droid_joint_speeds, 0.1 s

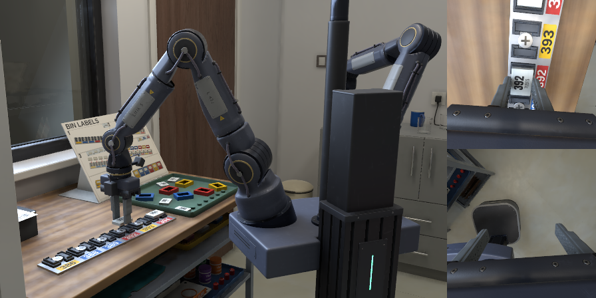R joints -14 -4 -15 111 -22 74 6, 337 -290 223, 0 0 -100, 0 -100 0, 110. L joints 46 10 -21 113 -7 39 -115, 198 527 52, 0 0 -100, -81 -59 0, 33. Torso joints 488. Base. Camera -1039 677 523, 92 -34 -22, -34 -94 0

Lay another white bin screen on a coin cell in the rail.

[0.00, 0.00, 0.00, 0.00, 0.00, 0.00, 0.00, 0.00, 0.02, 0.02, 0.00, -0.02, 0.02, 0.01, -0.04, 0.79, 0.000, 0.000, 0.000, 0.00]
